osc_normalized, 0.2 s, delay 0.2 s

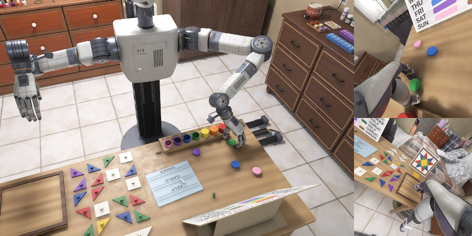R 354 -493 278, 0 0 -100, 100 0 0, 96, tips 15 -12 123, 21 106 124, 4 106 125, -13 107 122, -28 104 102. L 520 296 15, 1 0 -100, -77 -64 -1, 48, tips 14 -15 124, 24 -78 125, 6 -78 125, -10 -40 66, -21 -39 60. Base. Camera 1266 -197 1025, -68 20 -71, 27 96 1

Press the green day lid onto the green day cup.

[0.000, 0.000, 0.000, 0.000, 0.000, 0.000, -1.00, 0.000, 0.000, 0.000, 0.000, 0.000, 0.000, 0.000, 0.000, 0.000, 0.000, 0.000, 0.000, 0.000, 0.000, 0.000, 0.000, 0.000, 0.000, 0.000, 0.000, 0.000, 0.42, 0.004, -0.021, -0.004, -0.005, -0.003, -0.004, -0.001, -0.014, -0.004, 0.000, 0.000, 0.000, -0.002, -0.007, -0.006, 0.000, 0.000, 0.000]
